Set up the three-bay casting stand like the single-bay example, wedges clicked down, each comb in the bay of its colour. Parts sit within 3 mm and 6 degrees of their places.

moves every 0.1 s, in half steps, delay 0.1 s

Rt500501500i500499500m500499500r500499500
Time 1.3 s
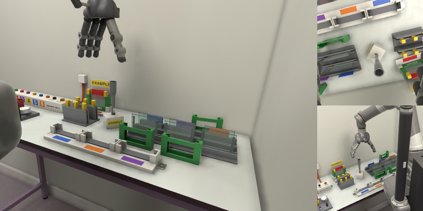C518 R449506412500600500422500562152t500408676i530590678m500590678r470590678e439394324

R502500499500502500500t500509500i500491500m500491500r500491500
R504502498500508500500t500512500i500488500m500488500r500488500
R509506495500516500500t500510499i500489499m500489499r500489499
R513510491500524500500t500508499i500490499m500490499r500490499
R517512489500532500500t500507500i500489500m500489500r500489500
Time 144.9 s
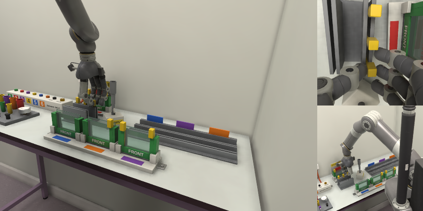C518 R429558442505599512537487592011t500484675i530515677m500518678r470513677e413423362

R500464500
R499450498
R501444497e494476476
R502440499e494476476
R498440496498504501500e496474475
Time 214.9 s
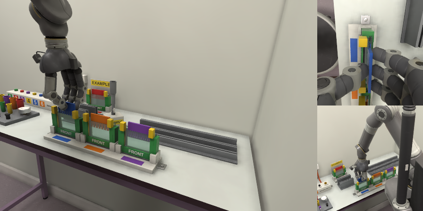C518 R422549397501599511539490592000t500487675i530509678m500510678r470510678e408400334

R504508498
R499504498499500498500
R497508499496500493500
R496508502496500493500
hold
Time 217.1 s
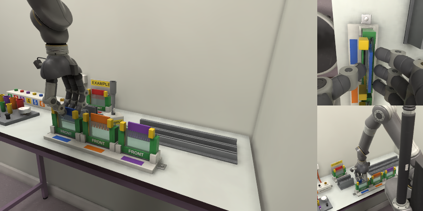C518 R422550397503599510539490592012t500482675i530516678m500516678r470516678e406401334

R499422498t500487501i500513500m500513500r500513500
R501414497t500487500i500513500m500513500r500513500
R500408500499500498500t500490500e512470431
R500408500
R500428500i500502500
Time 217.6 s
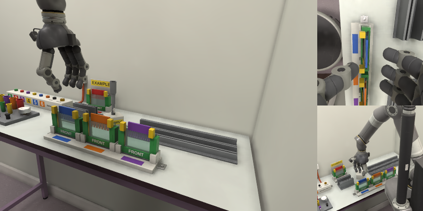C518 R422528397503599510539489592037t500469676i530529678m500530678r470529678e408394319

R503456501r500501500
R501480502
hold
hold
R500500500
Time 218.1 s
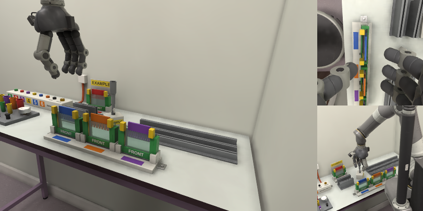C518 R422520397503599510539490592039t500467676i530531678m500530678r470530678e412391312

hold
hold
hold
hold
hold
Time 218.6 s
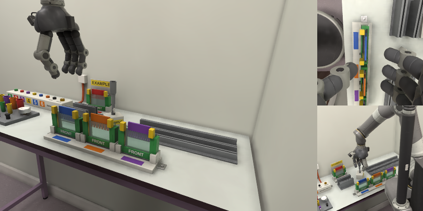C518 R422520397503599510539490592039t500467676i530531678m500530678r470530678e412391312

hold
hold
hold
hold
hold
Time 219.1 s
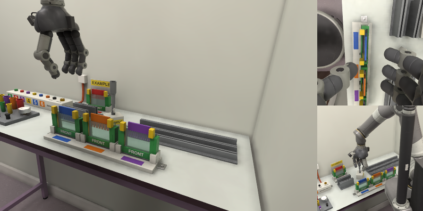C518 R422520397503599510539490592039t500467676i530531678m500530678r470530678e412391312

done
